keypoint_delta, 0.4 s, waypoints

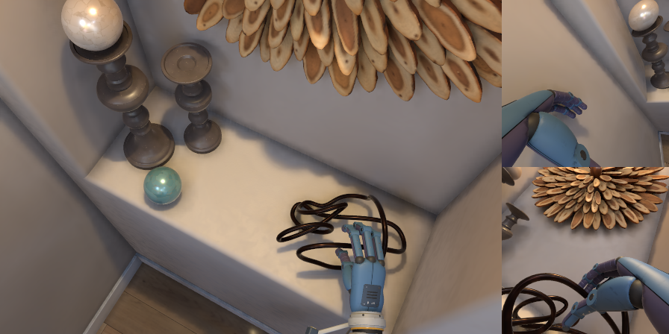R 175 914 269, -11 56 82, 23 -79 57, 45, tips 15 11 144, 23 71 142, 6 71 142, -10 72 137. L -556 530 214, 0 100 0, 28 0 -96, 116, tips 15 27 139, 23 -111 142, 6 -111 142, -11 -112 137. Camera 1045, -2 90 44, 100 2 0

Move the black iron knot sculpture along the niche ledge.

R499500501503487508496511491t499508500i500492500m500492500r500491500 L500500499500500501500500501
